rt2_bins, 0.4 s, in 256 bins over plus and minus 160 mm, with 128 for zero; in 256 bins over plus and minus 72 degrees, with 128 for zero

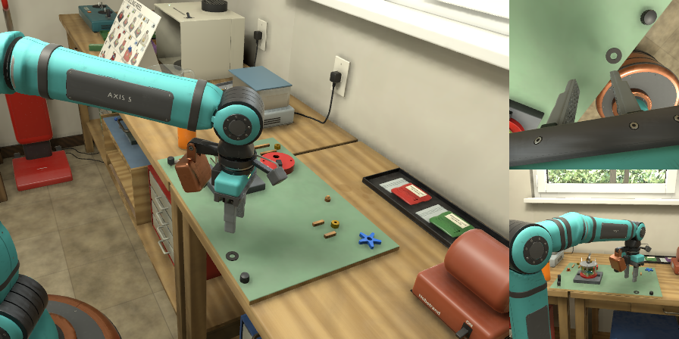R 407 -395 80, 0 1 -100, -90 -44 -1, 42. Camera -95 -883 621, 64 57 -52, 69 -72 6

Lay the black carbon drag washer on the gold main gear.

0 121 121 117 127 128 126 157
